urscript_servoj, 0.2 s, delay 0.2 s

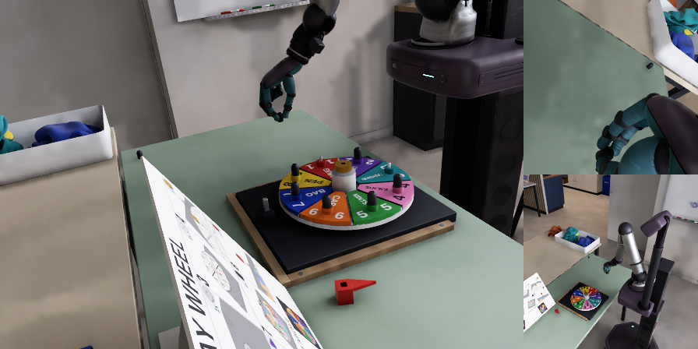R joints 12 29 -16 135 147 24 -154, 411 -137 102, 0 0 -100, 96 -27 0, 7, tips 15 36 124, 23 58 125, 6 59 125, -10 43 56, -22 42 51. Torso joints 720. Base. Camera 758 813 448, -25 -86 -45, -93 34 -12
servoj([0.2084, 0.5051, -0.2850, 2.3597, 2.5743, 0.4165, -2.6817])
rq_move(237)
set_thumb([0.015, 0.036, 0.124])
set_index([0.023, 0.058, 0.125])
set_middle([0.006, 0.059, 0.125])
set_ring([-0.010, 0.043, 0.056])
set_little([-0.022, 0.042, 0.051])
set_torso([0.720])
set_base([0.000, 0.000, 0.0000])

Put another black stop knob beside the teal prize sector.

servoj([-0.3300, 0.5101, -0.5072, 2.3806, 2.9000, 0.3347, -2.6275])
rq_move(255)
set_thumb([0.016, 0.048, 0.120])
set_index([0.022, 0.051, 0.122])
set_middle([0.006, 0.054, 0.123])
set_ring([-0.011, 0.043, 0.056])
